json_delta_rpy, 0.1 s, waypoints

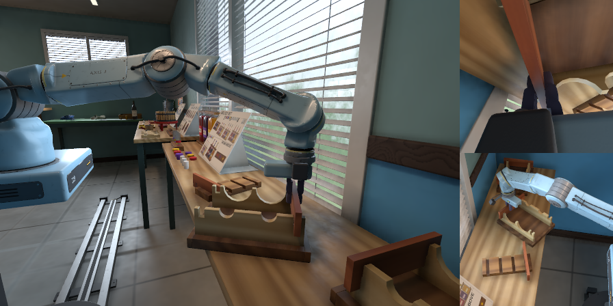R 698 -312 806, 0 0 -100, -85 53 0, 11. Camera 376 -738 1025, 33 92 -21, 94 -34 0

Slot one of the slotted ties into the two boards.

{"arm": {"position": {"x": 0.0, "y": 0.0, "z": -9.0}, "grip": 0.00}}
